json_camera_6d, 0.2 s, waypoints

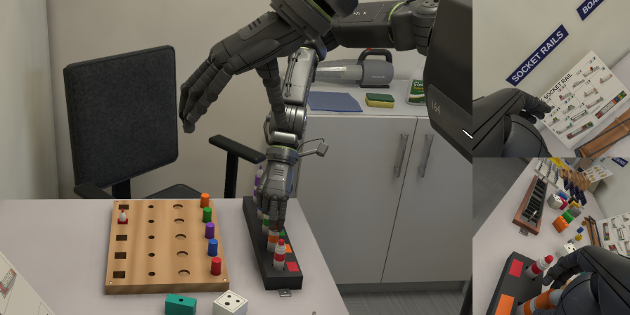R 84 127 1177, -7 90 44, -23 42 -88, 27, tips 12 20 104, 20 59 105, 6 59 105, -8 34 51, -18 33 46. L 0 -42 622, -7 90 43, 99 1 15, 81, tips 13 10 103, 18 -89 104, 3 -90 105, -11 -90 102, -24 -88 86. Base. Camera 720, 7 -90 -43
{"right": {"position": [0.084, 0.127, 1.177], "rotation": [0.972, 0.159, -0.175, -0.226, 0.416, -0.881], "gripper": 0.027, "thumb": [0.012, 0.020, 0.104], "index": [0.020, 0.059, 0.105], "middle": [0.006, 0.059, 0.105], "ring": [-0.008, 0.034, 0.051], "little": [-0.018, 0.033, 0.046]}, "left": {"position": [0.000, -0.042, 0.622], "rotation": [-0.131, -0.440, 0.888, 0.989, 0.008, 0.149], "gripper": 0.081, "thumb": [0.013, 0.010, 0.103], "index": [0.018, -0.089, 0.104], "middle": [0.003, -0.090, 0.105], "ring": [-0.011, -0.090, 0.102], "little": [-0.024, -0.088, 0.086]}, "base": [0.000, 0.000, 0.000]}

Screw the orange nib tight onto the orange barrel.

{"right": {"position": [0.079, 0.125, 1.178], "rotation": [0.836, -0.185, 0.516, 0.544, 0.405, -0.735], "gripper": 0.028, "thumb": [0.012, 0.019, 0.104], "index": [0.020, 0.060, 0.105], "middle": [0.006, 0.059, 0.105], "ring": [-0.008, 0.033, 0.056], "little": [-0.017, 0.034, 0.048]}, "left": {"position": [0.000, -0.041, 0.622], "rotation": [-0.130, -0.441, 0.888, 0.989, 0.008, 0.149], "gripper": 0.081, "thumb": [0.013, 0.010, 0.103], "index": [0.018, -0.089, 0.104], "middle": [0.003, -0.090, 0.105], "ring": [-0.011, -0.090, 0.102], "little": [-0.024, -0.088, 0.086]}, "base": [0.000, 0.000, 0.000]}
